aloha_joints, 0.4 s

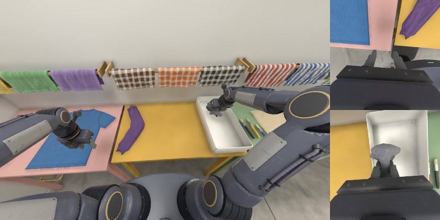R joints 15 20 -2 99 -20 33 -5, 526 -359 144, 41 -1 -91, -2 -100 0, 23. L joints -1 -7 -21 121 -25 61 -8, 290 359 172, -1 1 -100, 0 -100 -1, 48. Torso joints 480. Base. Head -3 49. Camera 50 -4 691, 66 -3 -75, -5 -100 0
[-0.023, -0.119, -0.366, 2.103, -0.434, 1.072, -0.147, 0.44, 0.253, 0.353, -0.028, 1.733, -0.356, 0.574, -0.082, 0.21, 0.480, 0.000, 0.000, 0.000, -0.052, 0.849]

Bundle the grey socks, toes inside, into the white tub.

[-0.023, -0.120, -0.366, 2.104, -0.435, 1.072, -0.146, 0.44, 0.378, 0.458, 0.012, 1.546, -0.275, 0.626, -0.245, 0.18, 0.480, 0.000, 0.000, 0.000, -0.054, 0.849]
